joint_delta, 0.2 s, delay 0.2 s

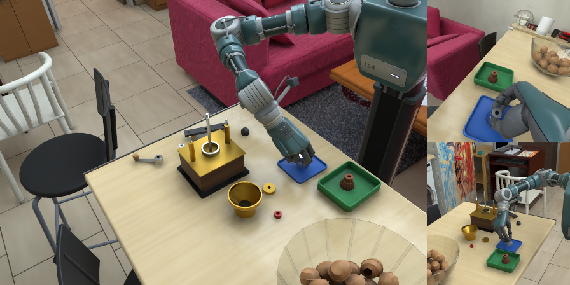R joints 71 50 -83 115 107 -59 -18, 375 -20 45, -36 6 -93, 17 98 0, 14, tips 15 31 124, 24 60 125, 6 61 125, -10 41 58, -21 40 52. Torso joints 679. Camera 1013 424 796, -45 -59 -67, -76 65 -7

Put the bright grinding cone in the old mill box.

R568539523540517496611486t501515495i499493497m499492497r499501499l500500500 T499
